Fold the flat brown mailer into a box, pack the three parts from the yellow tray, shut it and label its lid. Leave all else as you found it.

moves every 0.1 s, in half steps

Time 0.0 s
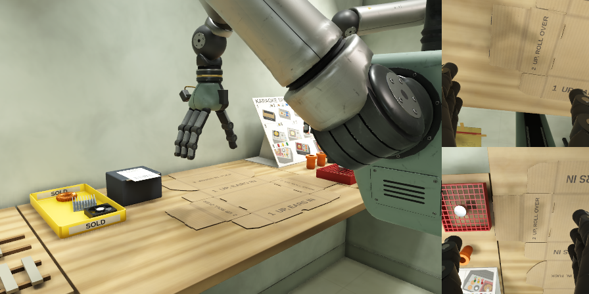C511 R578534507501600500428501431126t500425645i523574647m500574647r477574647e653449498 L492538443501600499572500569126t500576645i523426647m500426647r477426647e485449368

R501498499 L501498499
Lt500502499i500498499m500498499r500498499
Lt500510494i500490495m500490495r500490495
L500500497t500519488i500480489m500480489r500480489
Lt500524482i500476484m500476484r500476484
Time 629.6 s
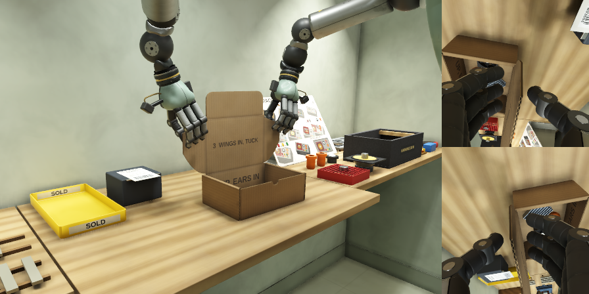C511 R540535511473594478553495415027t500476645i523521646m500521646r477522647e622440487 L478536462528594520433505574028t500524645i523478647m500478647r477478647e476446375

R509494483488560492500t500505500i500496500m500496500r500495500 L515496489488440490500t500496500i500505500m500505500r500505500
R511496482485572489500t500503500i500499500m500499500r500498500e524512508 L516494488486428488500t500496500
R508496482485572489500t500513496i500494498m500494498r500494498 L516494488489426488500t500497499i500502499m500502499r500502499
R504496478485572495500t500502500i500498500m500498500r500499500 L519498488491428487500t500491496i500504498m500504498r500504498e484518471
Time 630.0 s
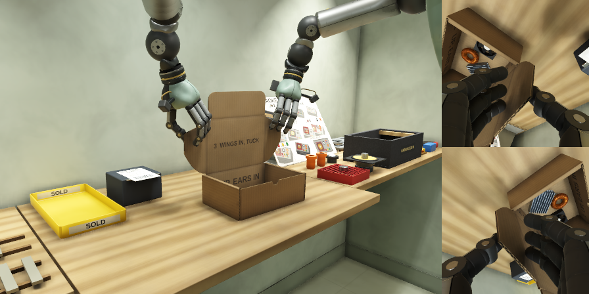C511 R542534508470594483506484401020t500481645i523518646m500518646r477518647e630442489 L481535460524594524407516532021t500521645i523483646m500482647r477482647e472450369

R505498473485572498500t500506498i500497499m500497499r500496499 L522498485494428484500t500484494i500507497m500507497r500507497
R505496473483572499500t500509497i500497499m500496499r500492498 L526496487496428484500t500491497i500504499m500504499r500505499
R504496472483570499500r500493498 L526494490496430484500t500491497m500503499r500507498
R501496472483566502500i500497499r500492497 L527494494497434481500i500501500r500508498
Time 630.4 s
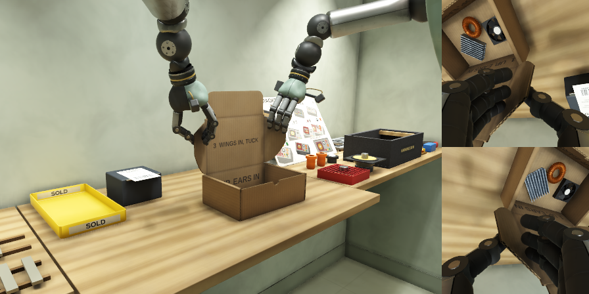C511 R542534503464593489461474412013t500484644i523515645m500514645r477518647e639448491 L485535458520593531404526486010t500515643i523487644m500487644r477482646e469454361

R497496473481560503500t500506498i500498500 L527496497498440480500t500493498i500503500m500503500r500511497
R496496474481556503500t500502500i500500501m500500501r500493499 L526496498499444482500t500494498i500502500m500502500r500510497
R493496474481556503500t500500501i500501501m500501501r500494499e510514502 L527496500499444482500t500496499i500501500m500501500e496514490
R486496470484550506500t500499501i500502501m500502501r500495499e503512500 L532496506502450482500t500499500i500499501m500499501r500507498e500514494
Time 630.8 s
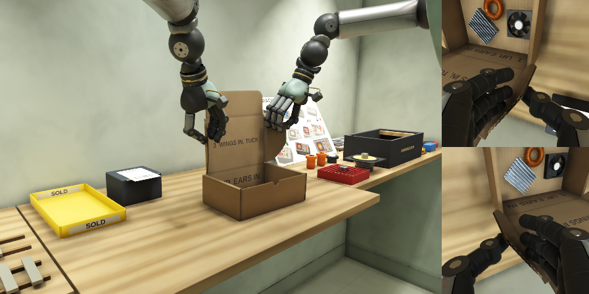C511 R541533498459591494428463441010t500485644i523513645m500513645r477519647e643452492 L490534458517591538423537447007t500514643i523489645m500489644r477482647e468458357

R479496465488540508500t500499500i500502501m500502501 L539496513505460487500t500500501i500498501m500498501r500506498e501514507
R476498468503512506500t500499500i500502501r500497499 L538496514506488500500t500501501i500497501m500497501r500504499
R478500476514486501500m500502501 L529498514506514513500m500497501r500501500
R488500487513484499500t500499500i500502500m500502500r500503500 L515500508504516513500t500503501i500495501m500495501r500496501
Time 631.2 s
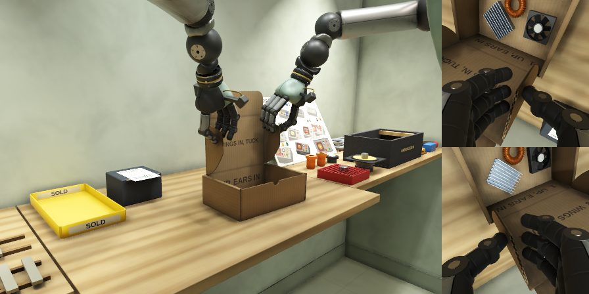C511 R536533492455589500421460453015t500482645i523515646m500515646r477514646e641453492 L498534461513589544434541437012t500517644i523487646m500487645r477487645e468460359

Ri500502500m500502500 Lm500496501r500496501
R500500497t500499500
hold
hold
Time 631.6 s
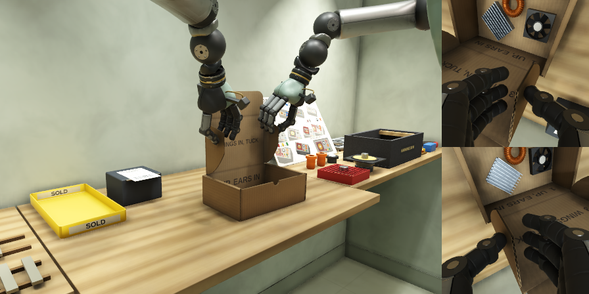C511 R535533491455589501422461451018t500481645i523517646m500517646r477517646e641453492 L499534461512589544431539439018t500519645i523483646m500483646r477484646e468460359

hold
Lt500501500
Ri500497500m500497500r500497500 Lt500500501i500503500m500503500r500503500
Ri500496500m500495500r500496500 Lt500499500i500504500m500504500r500504500
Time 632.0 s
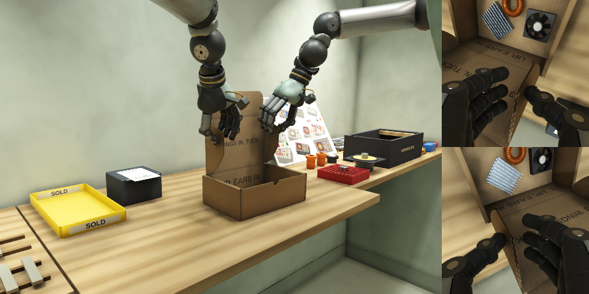C511 R535533491455589501422461451018t500480645i523516646m500516646r477516646e640453492 L499534461512589544431539439018t500520645i523484646m500484646r477484646e468460359

Ri500496500r500496500 Lt500499500i500504500m500504500r500504500
Ri500496500m500495500r500495500 Li500504500m500504500r500505500
Ri500496500m500495500r500495500 Li500504500m500504500r500504500
Ri500496500m500495500 Li500504500m500504500r500505500
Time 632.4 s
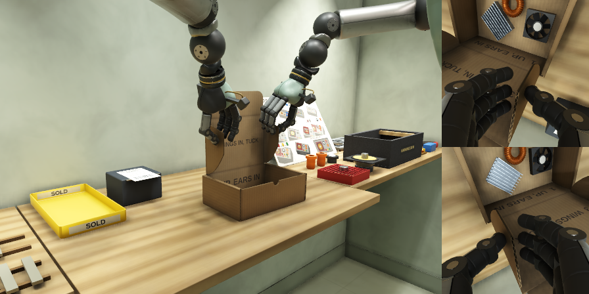C511 R535533491455589501422461451012t500480645i523511646m500510647r477511646e640453492 L499534461512589544431539439013t500520645i523489646m500489646r477490646e468460359

Ri500496500m500495500r500495500 Li500504500m500504500r500505500
Ri500496500m500495500r500495500 Li500504500m500504500r500505500
Ri500496500r500495500 Li500505500m500504500r500504500
Ri500495500 Lt500498499i500499500m500499500r500500499
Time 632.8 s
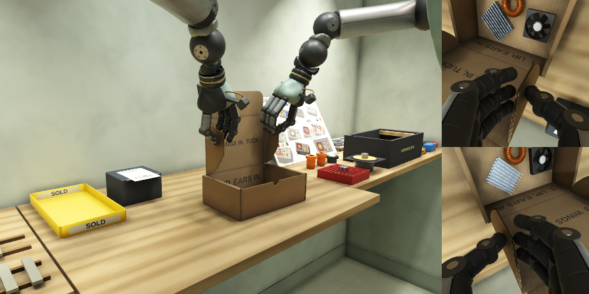C511 R535533491455589501422461451007t500480645i523507646m500505647r477506647e641453492 L499534461512589544431539439009t500520645i523493647m500493646r477495647e468460359

Rt500503499i500500499r500500499 Lt500495498i500500499m500500499r500501499
Rt500507498i500499499m500498499r500499499 Lt500490497i500502499m500502499r500502499
Rt500511496i500498498m500496498r500497498 Lt500486495i500505498m500505498r500505498
Rt500512495i500496498m500495497r500496498 L503498500m500505498
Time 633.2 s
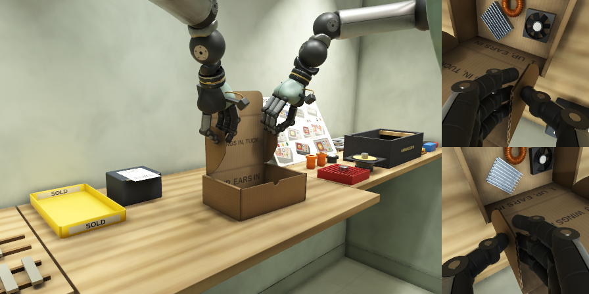C511 R535533491455589501422461451001t500485644i523505645m500503646r477504645e641453492 L498534462512589544431539439001t500514644i523495645m500495645r477496645e468460359

Rt500511496i500496498m500495498r500495498 Lt500490496i500504498m500504498r500505498
Rt500509497i500497499 Li500504499m500505499
R506500497501496501500m500495498 L500500492501504501500
R514504495503492503500 L498504483501506501500
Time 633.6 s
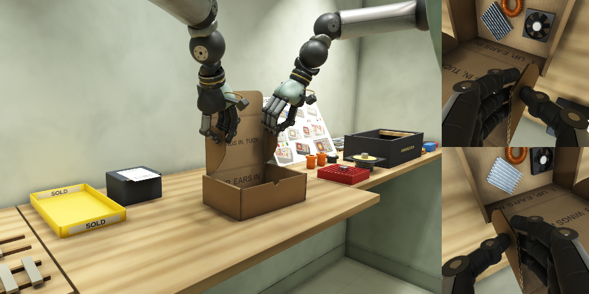C511 R536534491454589500424461449000t500486643i523503645m500503646r477503645e641453492 L498535461512589544430539440000t500513643i523496645m500496646r477497645e468460359

R522512488505492506500m500494498 L504512475507508505500m500504498r500505498
R525518477512494510500r500495498 L514518468514506509500t500491497m500504498r500506498
R530526467519496518500 L523526463521506514500
R531536463526494522500m500493497r500494498 L526536460527506518500r500507497
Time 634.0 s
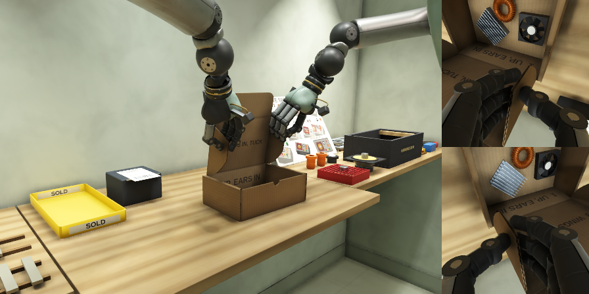C511 R541537486446584508430460441000t500486643i523503645m500503646r477504645e650457492 L501539455508584554424540449000t500513643i523497645m500496646r477495646e466463350

R531542466529494523500 L527542462530504521500
R527550467529494523500e553550492 L526550463530504521500m500506498r500508497
R521552473530496524500e550558490 L521552470532506523500
R520556474531496525500i500496499e545568484 L518556473533506524500
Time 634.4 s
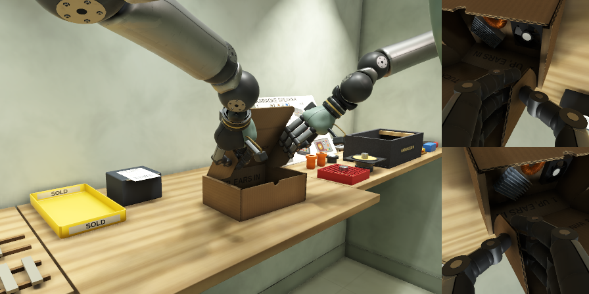C511 R546547480432570523439464429000t500487643i523504645m500503646r477503645e662467490 L506548448497569572415536461000t500512643i523497645m500496646r477496646e466474336

R517554480533496524500 L514556477530504524500e520576444
R513552485533496521500 L509552481529502525500e523576460
R512540492525498515500 L505540485522500521500e519558480
R509520498 L499520490e510528493
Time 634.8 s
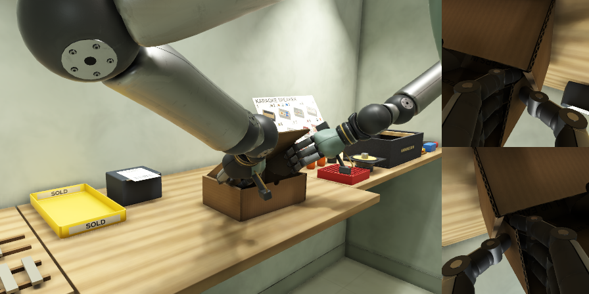C511 R549556477424555534445471422000t500487643i523503646m500503646r477503646e667481486 L508557445488555583410529468000t500512644i523497645m500496646r477496646e470488328

R503504500503500503500 Le503508497
hold
hold
Lt500496499i500501500m500503499r500504499
L502500496500500500500t500501500i500499500m500499500r500501500
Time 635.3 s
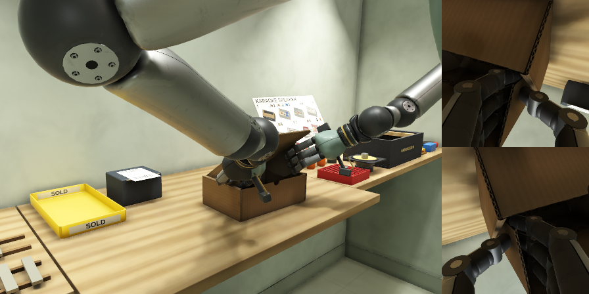C511 R549556477423555534445471422000t500487643i523503645m500503646r477503646e667482486 L508557445488554583410529468000t500512644i523497645m500495646r477495647e470489327

L503498494r500499500
L505496493t500501500i500499500
L505496493499500501500i500498500m500499500r500499499
L505496493t500501500i500498500m500498500r500499499
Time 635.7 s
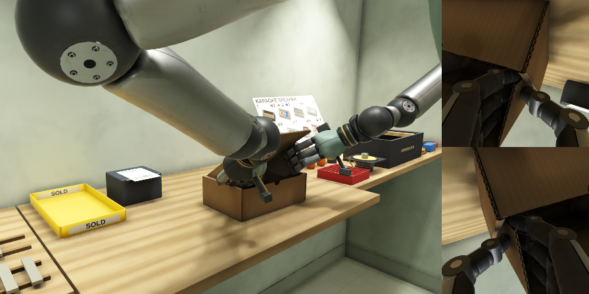C511 R549556478423555534445471422000t500487643i523503645m500503646r477503646e667482486 L508557444487555583409527468003t500515644i523496645m500494646r477493647e470489326

L514484482t500505500i500494500m500494500r500494499
L524470464t500511500i500486501m500487500r500487500
L517466447t500513500i500483501m500485500r500484500
L493470439t500514500i500483501m500484500r500485500
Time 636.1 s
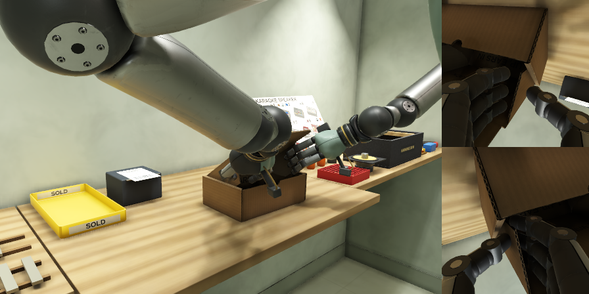C511 R549556478423554534445471422000t500487643i523503645m500503646r477503646e667482486 L511552437487555583409527468021t500522644i523485646m500484646r477483646e470487320

Rt500507498i500496497m500492496r500494497 L468478435t500514500i500485500m500486500r500487500
L449486435t500513500i500487500m500487500r500488500
L442492463502512487500t500513500i500487500m500488500r500488500
L442494507506530468500t500513500i500488500m500488500r500488500
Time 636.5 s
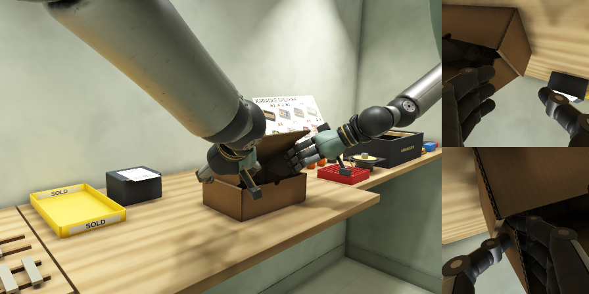C511 R549556477423554534445471422000t500486643i523503645m500503646r477503646e667482486 L500548426496554584410534474055t500539644i523466646m500466646r477467646e472476304

L445494534508542455500t500513500i500488500m500488500r500488500
L447494543508544449500t500511500i500489500m500489500r500489500
L451494547507544448500e480510567
L464492555508540455500t500503500
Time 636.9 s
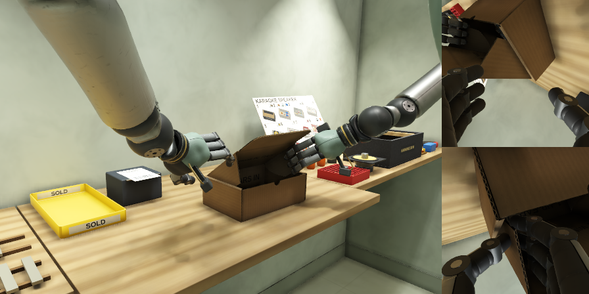C511 R549556477423555534445471422000t500486643i523503645m500503646r477503645e667482486 L490547435541542581425566504078t500550645i523454647m500455646r477455646e470474309

L477492567506536462500t500500501
L494494573506528471500t500498500
L508496574504520478500
L521500562503514486500
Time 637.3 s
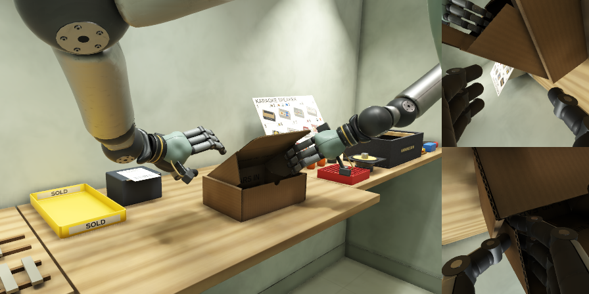C511 R549556477423555534445471422000t500487643i523503645m500503646r477503645e667482486 L489547451563528572442579519077t500549645i523454646m500454646r477454646e468481330

L533504548503508492500t500499500
L537508534
L533512524
L518516511
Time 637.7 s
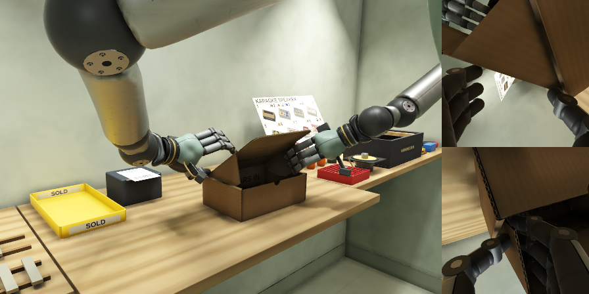C511 R549556478423555534445471422000t500487643i523503645m500503646r477503645e667482486 L496549458565526571445580522077t500548645i523454646m500454646r477454646e469486339

L506522500
L502524496
L504528496
Lt500506500i500503500
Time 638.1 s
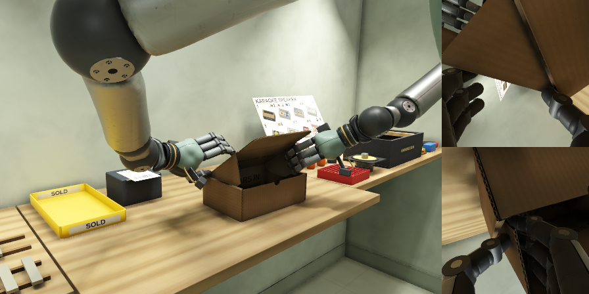C511 R549556477423555534445472422000t500486644i523503645m500503646r477503645e667482486 L495551458565525572444579523069t500540644i523449646m500454646r477454646e470488340

Lt500510500
Lt500512501i500507501
L510518493t500514501i500508501
Lt500516500i500509500
Rt500504499i500497499m500495498r500496498 Lt500517500i500510500
R501498499t500501500i500499500m500499500r500499500 Lt500518500
R503496497500498500500t500499500i500501500m500501500r500501500 Lt500519499i500510500
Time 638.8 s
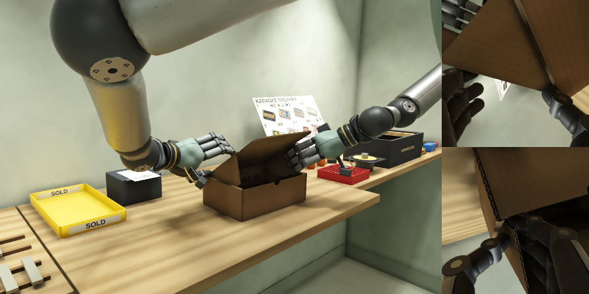C511 R549556477423555534445471422000t500485644i523503645m500503647r477504646e667482486 L496551458564525572443579523070t500542645i523451646m500454646r477454646e470488340

R506496497 Lt500520499
R506496497501498499500t500499499i500501499m500501499r500501499 Lt500521499i500510501
R504496496i500502500m500502500r500501500 Lt500522498
R509490489t500497499i500505500m500504500r500504500 Lt500523498i500509500
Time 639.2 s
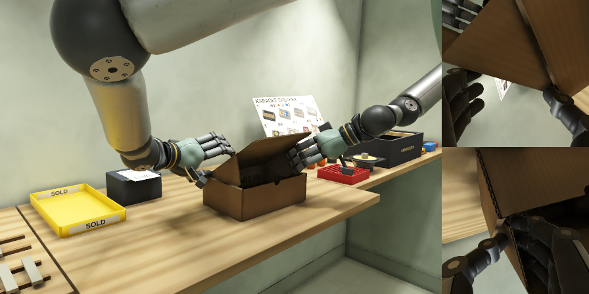C511 R550555477423555533446472421004t500483644i523505645m500505646r477505645e668481486 L496551458564525572443579523071t500543645i523455647m500454646r477454646e470488340

R522476474t500492500i500513501m500511500r500512500 L506522495t500523498i500508500
R540466469t500487501i500516502m500517501r500517501 Lt500524498i500507500
R557468486t500485501i500517502m500518501r500518501 Lt500525497i500506500
R569476510i500513501m500515501r500514501 Lt500526497i500505500
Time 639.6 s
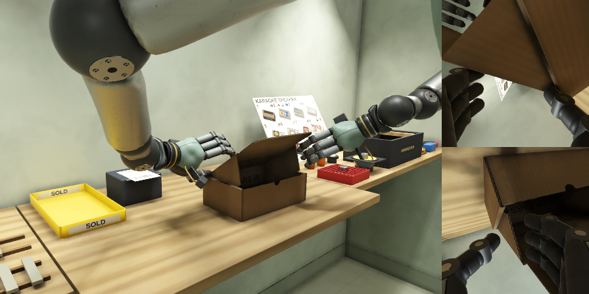C511 R560549472423555533446472421033t500470645i523521647m500521647r477522646e677479484 L496550458565525572443579523073t500544645i523457647m500454646r477454646e470488340

R574486533t500494500m500509500 Lt500526497i500504500
R563490537493498498500t500499500i500505500 L504524496t500526497i500503500
R531490525472496493500t500501500 Li500502499
R505486514455496489500t500503500 Lt500526496i500501500
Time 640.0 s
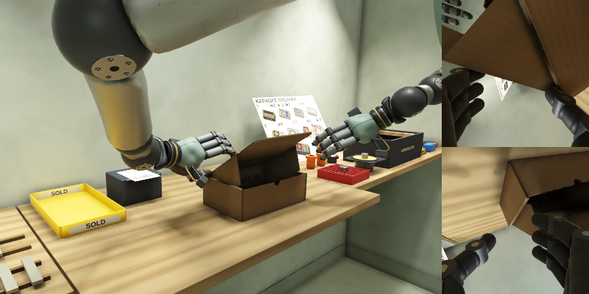C511 R570546478424560524447464424043t500467645i523528647m500528647r477528647e692471478 L496550458564525572443579523074t500546645i523457647m500454646r477454646e470488340

R497486511447496486500t500503500e495454510 Lt500526496
R495484513434494481500e478460517 Li500499500
R495482515422492479500e461466525 Lt500527496
R495480515415492478500e448472529 Li500499500
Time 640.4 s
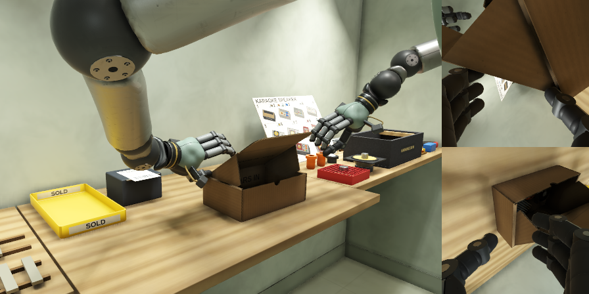C511 R569543480432572487444437447040t500470645i523528647m500528647r477528647e689462481 L496550458565526572443579523074t500545645i523456647m500454646r477454646e470488340

R491478514413492479500 Lt500520498i500499500
R490480512413492479500 Lt500506500i500500499m500502500r500502500
R490482512415492481500 Lt500499500i500502500m500504500r500504500
R487482509417492481500 Lt500498500
